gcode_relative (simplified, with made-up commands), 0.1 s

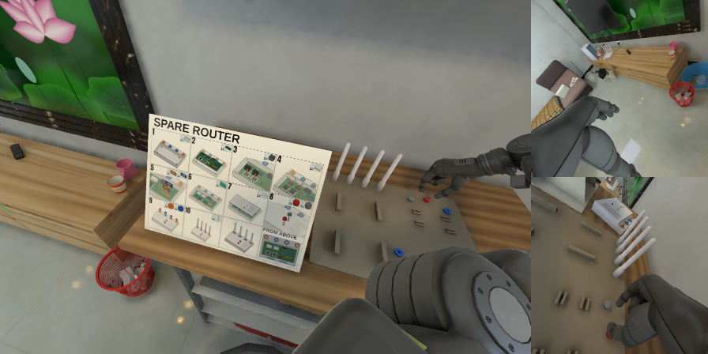R 107 -749 67, 1 1 -100, 95 30 1, 16, tips 15 25 124, 15 68 126, 6 43 74, -10 40 66, -21 39 60. L 296 417 328, 0 0 -100, -98 -17 0, 96, tips 15 12 123, 21 -106 124, 4 -106 125, -13 -107 122, -28 -104 102. Base. Head -39 40. Camera 108 -55 531, 52 -48 -70, -63 -77 7

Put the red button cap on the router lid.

T1 G91 G1 X-2.2 Y-6.1 Z-0.3 A-0.1 B0.1 C-1.0 S16.2
